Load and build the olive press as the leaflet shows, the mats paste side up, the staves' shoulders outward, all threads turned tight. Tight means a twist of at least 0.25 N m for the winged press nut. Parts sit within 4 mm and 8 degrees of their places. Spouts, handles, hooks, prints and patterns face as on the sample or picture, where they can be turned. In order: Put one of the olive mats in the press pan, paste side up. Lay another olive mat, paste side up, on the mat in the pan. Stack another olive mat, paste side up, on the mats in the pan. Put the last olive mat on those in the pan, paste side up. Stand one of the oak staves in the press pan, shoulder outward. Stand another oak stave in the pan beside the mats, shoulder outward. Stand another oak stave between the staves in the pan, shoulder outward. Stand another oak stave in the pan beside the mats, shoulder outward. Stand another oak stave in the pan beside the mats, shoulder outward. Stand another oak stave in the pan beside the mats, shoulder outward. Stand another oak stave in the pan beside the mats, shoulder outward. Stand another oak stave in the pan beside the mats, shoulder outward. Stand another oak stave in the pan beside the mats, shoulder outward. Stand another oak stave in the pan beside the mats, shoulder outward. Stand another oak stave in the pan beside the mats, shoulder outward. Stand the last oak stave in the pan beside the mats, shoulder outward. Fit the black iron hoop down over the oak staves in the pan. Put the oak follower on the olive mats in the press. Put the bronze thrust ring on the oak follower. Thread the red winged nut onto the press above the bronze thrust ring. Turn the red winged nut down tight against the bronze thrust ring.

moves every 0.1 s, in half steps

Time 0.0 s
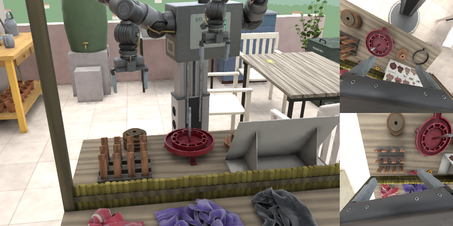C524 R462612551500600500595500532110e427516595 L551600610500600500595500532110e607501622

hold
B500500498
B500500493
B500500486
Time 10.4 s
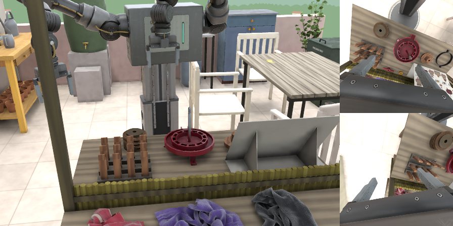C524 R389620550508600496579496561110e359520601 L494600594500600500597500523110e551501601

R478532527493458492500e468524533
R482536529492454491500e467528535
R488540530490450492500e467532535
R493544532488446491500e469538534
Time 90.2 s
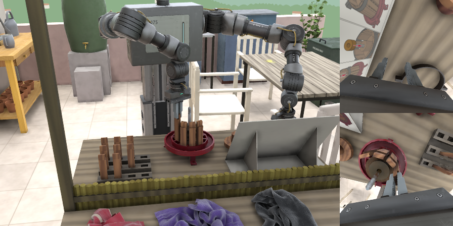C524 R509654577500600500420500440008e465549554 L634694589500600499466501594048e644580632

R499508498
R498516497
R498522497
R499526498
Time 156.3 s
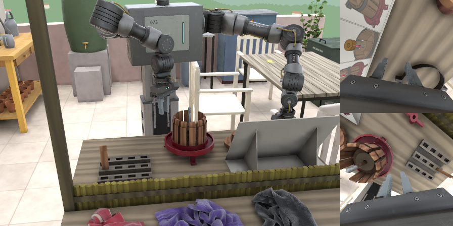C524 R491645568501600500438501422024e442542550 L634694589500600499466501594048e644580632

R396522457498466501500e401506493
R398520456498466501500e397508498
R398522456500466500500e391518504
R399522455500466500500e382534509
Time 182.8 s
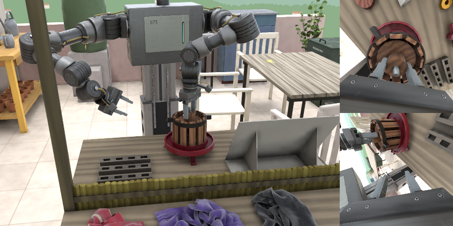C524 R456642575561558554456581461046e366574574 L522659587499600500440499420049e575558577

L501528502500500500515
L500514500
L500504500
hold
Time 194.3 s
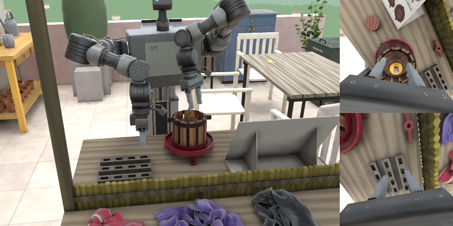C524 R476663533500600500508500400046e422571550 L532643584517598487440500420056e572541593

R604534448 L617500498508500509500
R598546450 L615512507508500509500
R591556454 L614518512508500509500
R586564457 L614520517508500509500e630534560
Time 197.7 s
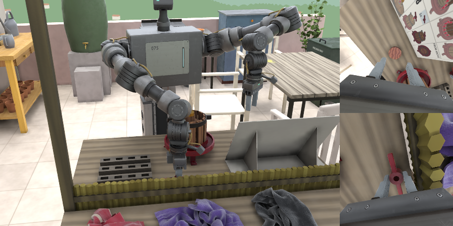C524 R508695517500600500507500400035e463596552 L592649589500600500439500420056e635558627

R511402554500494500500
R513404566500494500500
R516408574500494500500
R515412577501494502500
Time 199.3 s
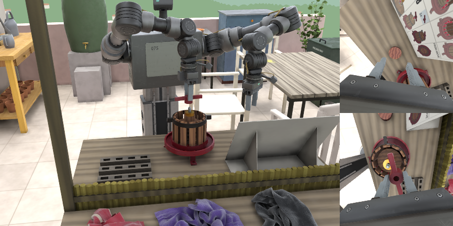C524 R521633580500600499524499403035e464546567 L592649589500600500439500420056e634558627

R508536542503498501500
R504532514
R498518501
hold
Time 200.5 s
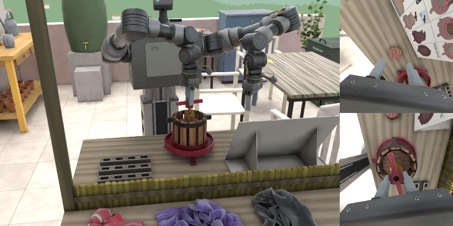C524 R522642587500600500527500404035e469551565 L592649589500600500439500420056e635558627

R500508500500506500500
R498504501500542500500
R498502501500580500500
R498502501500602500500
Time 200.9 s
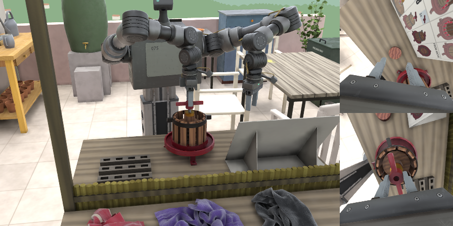C524 R523643587500600500501500400035e469553564 L592649589500600500440500420056e635558627

R498502501500608500500e504498502
R498502501500608500500e502486508
R498502501500608500500
R498502501500608500500
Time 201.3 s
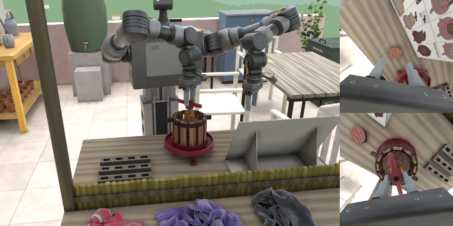C524 R523643587500600500432500427035e469553565 L592649589500600500440500420056e635558627

R498502501501608502500e502508496
R498502501501608502500e501492506
R498502501500608500500
R498502501500608500500e501506497
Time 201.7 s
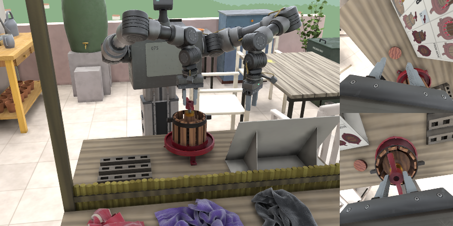C524 R522643587500600500401500484035e469553565 L592649589500600500439500420056e635559627

R498502501500606500500
R499502503500608500500e502494503
R499502503500608500500e501492506
R499502503500608500500
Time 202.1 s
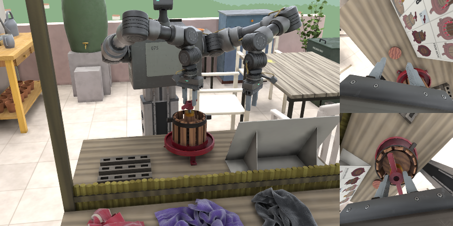C524 R522643587500600500417500556035e469553565 L592649589500600500439500420056e635558627

R499502503500606500500
R499502503500608500500e500508496
R499502503502608499500e500492504
R498502501502608499500
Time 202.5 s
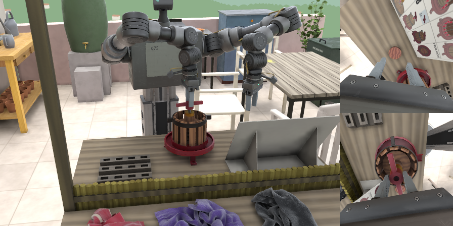C524 R522643587500600500487500599035e469553564 L592649589500600500439500420056e635558627

R498502501500600500500e501504497
R500502500500566500500
hold
hold
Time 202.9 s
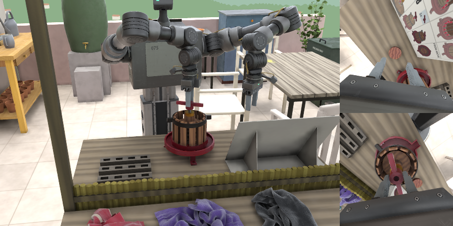C524 R522644587500600500534500594035e469554564 L592649589500600500439500420056e635558627

hold
R500502500500500500512
hold
hold
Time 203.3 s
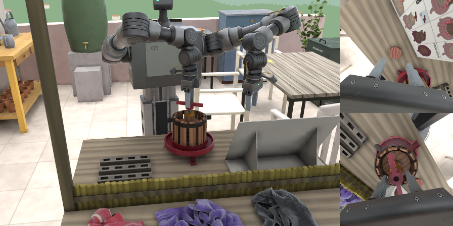C524 R523644587500600500534500594047e469554564 L592649589500600500439500420056e635558627

R498500501
R498496501
R500484500
R499470498500500500460
R489466485500500500460
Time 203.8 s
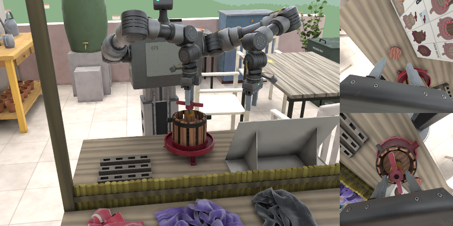C524 R522640587500600500534500594041e468552564 L592649589500600500439500420056e635558627

R478470471502500499460
R471484462502500499467
R466500462
R468518477
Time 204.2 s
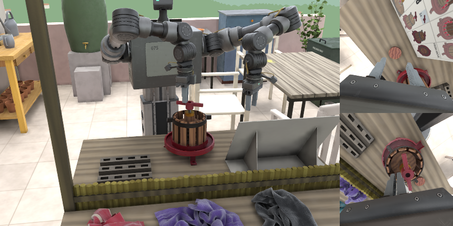C524 R516638580501600501534499594000e460551562 L592649589500600500439500420056e635558627

R474528495
R479532508
R485530518498498501500
R489520548498484501500e517500506
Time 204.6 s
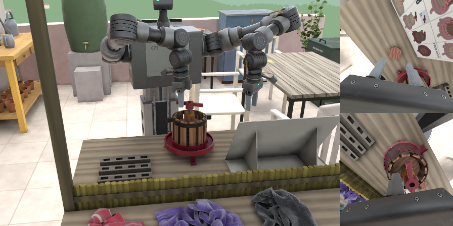C524 R512644582500600500532500595000e458555559 L592649589500600500440500420056e635558627

R496508581500470500500e536492518
R525500590500462500500e559488530
R556500581501460502500e581494539
R584500541501460502500e582500540
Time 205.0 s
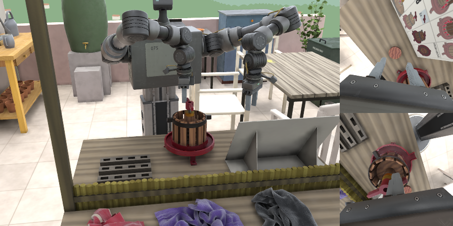C524 R517644597500600500510500599000e469553565 L592649589500600500439500420056e634558627

R595502500502462499500e567504535
R584502453502470499500
R557502423500482500500
R513500407499492498500
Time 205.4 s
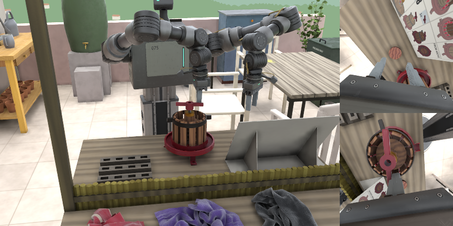C524 R533645591499600501489499599000e479554570 L592649589500600500440500420056e635558627

R473500407 L497498499
R433500430
R412502464
R406502509e424488473
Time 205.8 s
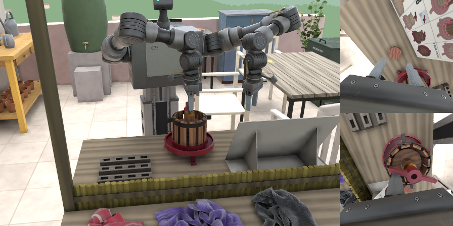C524 R523645577500600500488500599000e466554563 L592649589500600500439500420056e635558627

R416502547
R450500580
R488500598
R534500589
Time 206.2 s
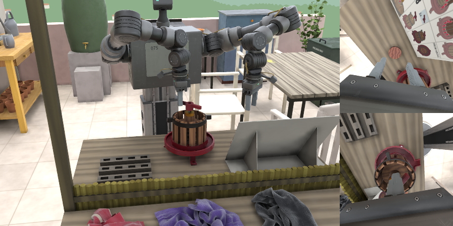C524 R512645590501600500488500599000e462552562 L591649589500600500439500420056e634558627

R568502569
R591502528e579504540
R594502491e562504535
R575500447
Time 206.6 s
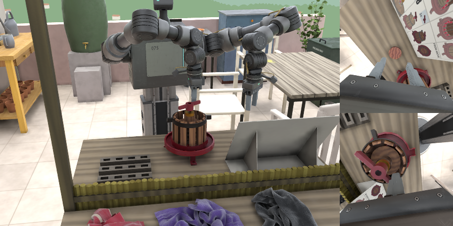C524 R530646596500600500488500599000e477553569 L592649589500600500439500420056e634558627

R546500417
R503502403
R464502407
R427502439
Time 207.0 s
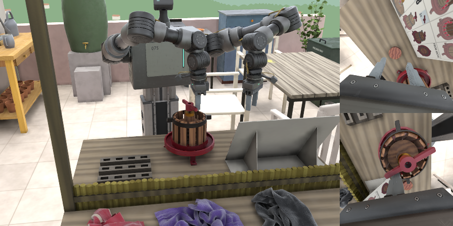C524 R529646578500600500488500599000e474554566 L592649589500600500439500420056e634558627

R407500476e417490465
R406500522e430486476
R422500557e454486490
R459502584e501490506
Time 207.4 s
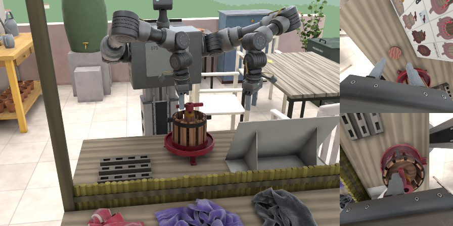C524 R512646584501600500488500599000e460552561 L591649589500600500440500420056e635558627

R500502595
R543500586
R576500562
R593502520
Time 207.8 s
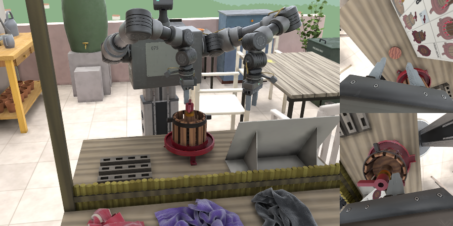C524 R522646598500600500488500599000e472552567 L592649589500600500439500420056e634558627

R592502479
R569502436e525508511
R538502411e498504497
R493500405
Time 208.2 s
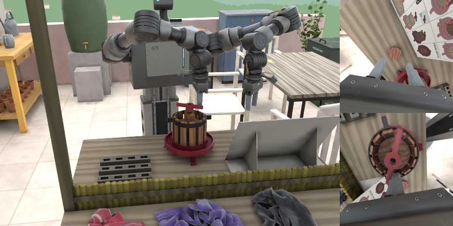C524 R534647586500600500488500599000e479554570 L592649589500600500439500420056e634558627

R453500416
R420500447
R403502485
R409502530e437488479
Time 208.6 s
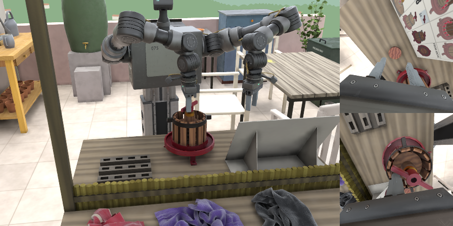C524 R518647577501600500488500599000e465553562 L592649589500600500440500420056e635558627

R429502565e464484493
R469500590
R510500596
R554500580
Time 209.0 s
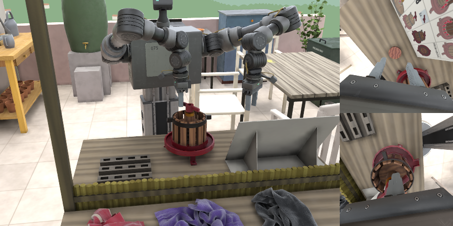C524 R513647592501600500488500599000e465551564 L592649589500600500439500420056e634558627

R581502552
R593502508
R588502469e550508526
R562502429
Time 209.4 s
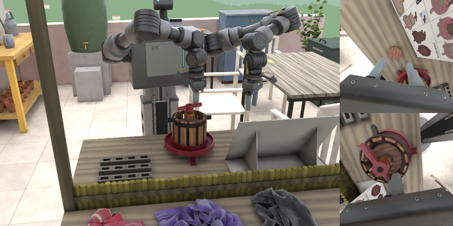C524 R530648596500600500488500599000e479553570 L592649589500600500439500420056e634558627

R527500408
R483502408
R444502419
R415502457e420490463
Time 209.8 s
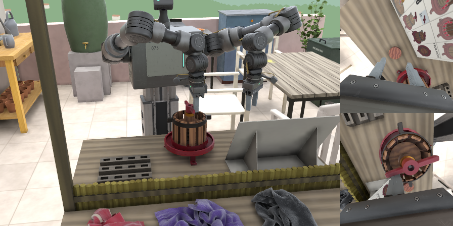C524 R527648577500600500488500599000e473554566 L592649589500600500440500420056e634558627

R403500497e420486470
R413500542e444486484
R437500574e475488496
R482500592e522492515
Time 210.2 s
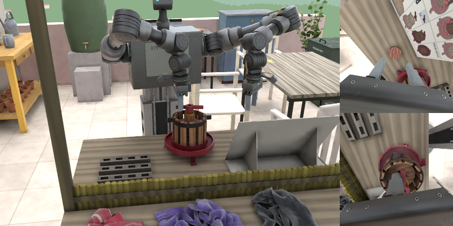C524 R512648586501600500488500599000e461551562 L591649589500600500440500420056e635558627

R521502595e558496528
R561502573e580502537
R585500545e581506539
R583500511e562508531
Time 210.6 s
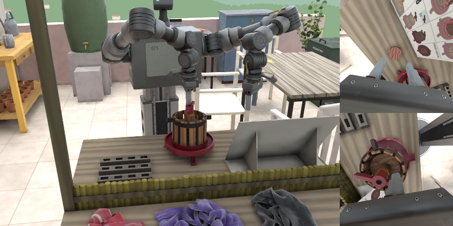C524 R522649598500600500488500599000e475551569 L592649589500600500439500420056e634558627

R565500488
R543502475
R529500474
R517500478
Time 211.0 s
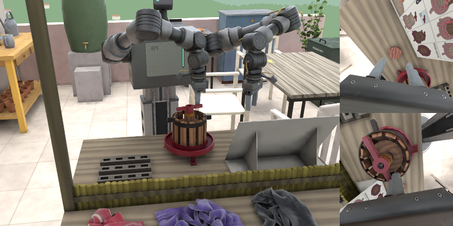C524 R532649595500600500488500599000e481553571 L592649589500600500439500420056e634558627

R512500481
R509500483
R509500483
R506500487
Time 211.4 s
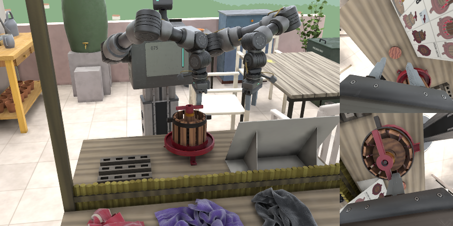C524 R533649592500600501488499599000e481553571 L591649589500600500439500420056e634558627

hold
hold
R503488498
R500474507
R489456516
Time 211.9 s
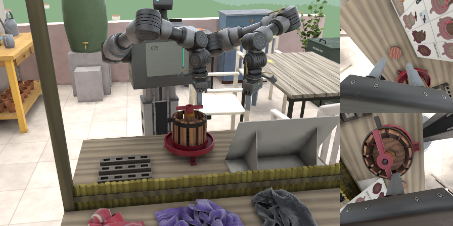C524 R534648592500600501488499599000e480552572 L592649589500600500440500420056e634558627

R473448525500498500540
R444450515500500500540e450458497
R416460496500500500540
R400478475500500500540
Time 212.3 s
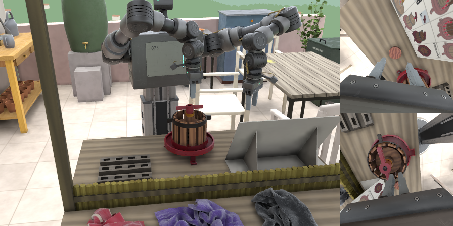C524 R526638596500600500488500599012e470544571 L592649589500600500440500420056e635558627

R397492463501500502540
R398504456501500502536
R398508453e397502467
R398512453e394504474
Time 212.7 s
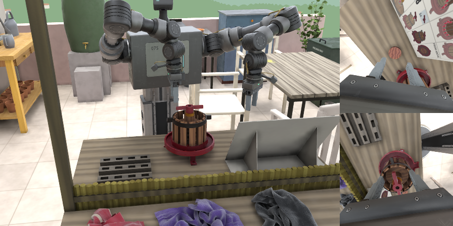C524 R503637587500600500488500599069e450544563 L592649589500600500439500420056e635558627

R400510452
R402508455
R407504460
R429500470
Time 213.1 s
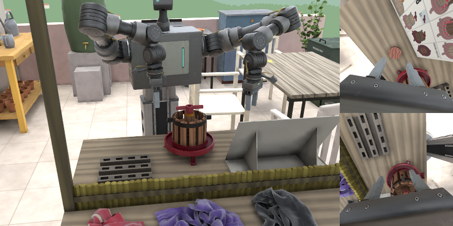C524 R486638579500600500488500599069e428546560 L592649589500600500439500420056e634558627

R452498482
R477498493
hold
hold
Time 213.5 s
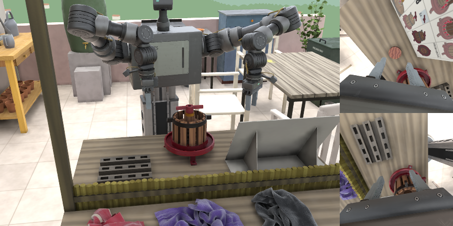C524 R477638576500600500488500599069e421547560 L592649589500600500440500420056e634558627

hold
hold
hold
hold
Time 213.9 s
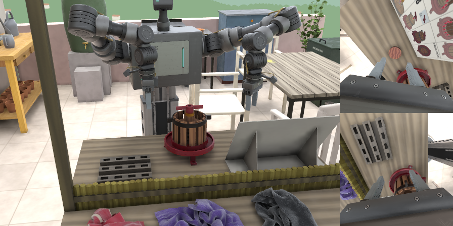C524 R477638575500600500488500599069e421547560 L592649589500600500439500420056e634558627

hold
hold
hold
hold
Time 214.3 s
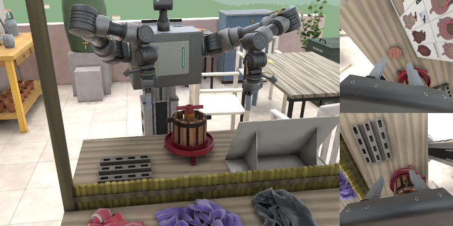C524 R477638575500600500488500599069e421547560 L592649589500600500439500420056e634558627

hold
hold
hold
hold
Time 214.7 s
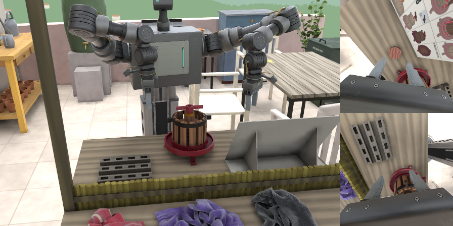C524 R477638575500600500488500599069e421547560 L592649589500600500439500420056e634558627

done
